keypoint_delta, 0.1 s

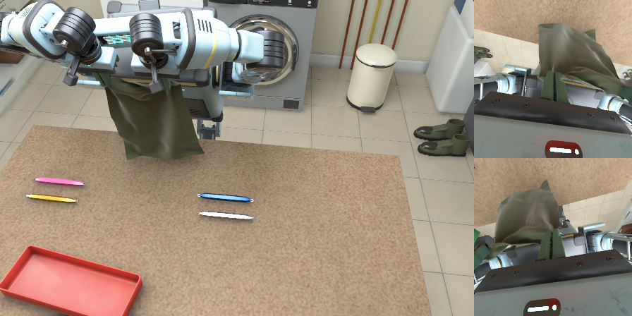R -341 665 956, 5 92 39, -99 0 13, 2. L -183 666 940, 5 91 41, -99 0 12, 2. Base. Camera 995, 0 70 71, 100 -1 0

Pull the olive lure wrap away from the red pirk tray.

L500500500495500500504500499
